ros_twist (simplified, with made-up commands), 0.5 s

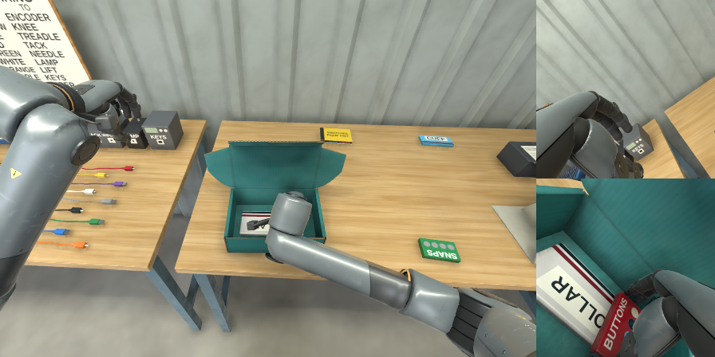R 539 -64 32, 3 -18 -98, 100 -1 3, 96, tips 16 -13 122, 29 106 123, 6 107 125, -18 107 121. L 566 285 336, 38 0 -93, -93 0 -38, 42, tips 16 -18 123, 26 -76 125, 6 -76 125, -15 -76 121. Base. Head 0 46. Camera 131 0 627, 69 0 -72, 0 -100 0

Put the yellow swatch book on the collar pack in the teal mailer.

right_twist: {linear: {x: -0.011, y: -0.030, z: 0.167}, angular: {x: 0.11, y: 0.04, z: 0.00}}
right_gripper: {position: 0.096}
right_thumb: {thumb_x: 0.000, thumb_y: 0.000, thumb_z: 0.000}
right_index: {index_x: 0.000, index_y: 0.000, index_z: 0.000}
right_middle: {middle_x: 0.000, middle_y: 0.000, middle_z: 0.000}
right_ring: {ring_x: 0.000, ring_y: 0.000, ring_z: 0.000}
left_twist: {linear: {x: 0.000, y: 0.000, z: 0.000}, angular: {x: 0.00, y: 0.00, z: 0.00}}
left_gripper: {position: 0.042}
left_thumb: {thumb_x: 0.000, thumb_y: 0.000, thumb_z: 0.000}
left_index: {index_x: 0.000, index_y: 0.000, index_z: 0.000}
left_middle: {middle_x: 0.000, middle_y: 0.000, middle_z: 0.000}
left_ring: {ring_x: 0.000, ring_y: 0.000, ring_z: 0.000}
cmd_vel: {linear: {x: 0.000, y: 0.000}, angular: {z: 0.000}}
head: {pan: 0.00, tilt: 0.00}
